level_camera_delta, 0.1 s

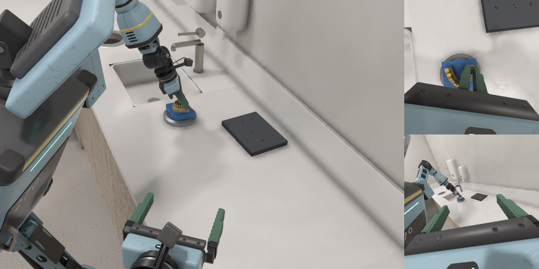R -6 517 475, 26 7 96, 97 -1 -26, 110. L -22 839 1280, 47 88 5, 12 0 -99, 8. Base. Camera 917, 3 61 79, 100 -5 0

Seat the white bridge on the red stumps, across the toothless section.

R500500500 L500503500500500500492 B500500500
